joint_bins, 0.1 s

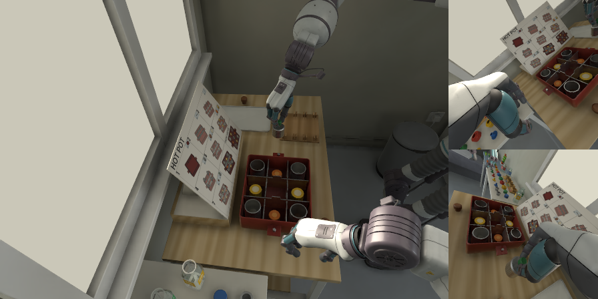R joints 102 41 -101 111 62 -43 28, 653 -5 170, -1 0 -100, 62 78 -1, 5, tips 21 39 153, 24 74 155, 9 55 79. L joints -2 66 23 117 69 -63 2, 549 514 214, 0 0 -100, -97 25 0, 44, tips 21 -26 153, 30 -90 155, 6 -90 154. Torso joints 506. Base. Camera 654 819 928, 18 -64 -74, -98 -18 -9

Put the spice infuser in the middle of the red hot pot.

126 119 130 125 124 124 135 0 128 128 128 128 128 128 128 128 128 128 128 127 128 128 128 128 93 128 128 128 128 128 128 128 128 128 129 128 128 128
